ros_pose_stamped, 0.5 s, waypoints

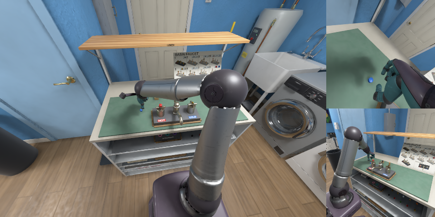R 563 217 68, -1 -1 -100, 99 17 -1, 18, tips 17 24 106, 17 70 108, 7 43 74, -10 40 66, -21 39 60. Base. Head -7 46. Camera 22 144 580, 69 -9 -72, -13 -99 0
pose: {position: {x: 0.5630, y: 0.2171, z: 0.0678}, orientation: {x: -0.643, y: -0.766, z: 0.004, w: 0.000}}
gripper: {position: 0.0175}
thumb: {thumb_x: 0.0172, thumb_y: 0.0239, thumb_z: 0.1063}
index: {index_x: 0.0170, index_y: 0.0697, index_z: 0.1077}
middle: {middle_x: 0.0066, middle_y: 0.0431, middle_z: 0.0737}
ring: {ring_x: -0.0099, ring_y: 0.0404, ring_z: 0.0661}
little: {little_x: -0.0210, little_y: 0.0394, little_z: 0.0596}
base: {forward: 0.0000, left: 0.0000, turn_left: 0.000}
head: {pan: -0.130, tilt: 0.800}

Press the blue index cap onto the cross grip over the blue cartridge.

pose: {position: {x: 0.5692, y: 0.2281, z: 0.0368}, orientation: {x: -0.640, y: -0.768, z: -0.001, w: -0.001}}
index: {index_x: 0.0171, index_y: 0.0705, index_z: 0.1081}
middle: {middle_x: 0.0066, middle_y: 0.0435, middle_z: 0.0736}
ring: {ring_x: -0.0100, ring_y: 0.0403, ring_z: 0.0655}
little: {little_x: -0.0215, little_y: 0.0393, little_z: 0.0588}
base: {forward: 0.0000, left: -0.0001, turn_left: 0.000}
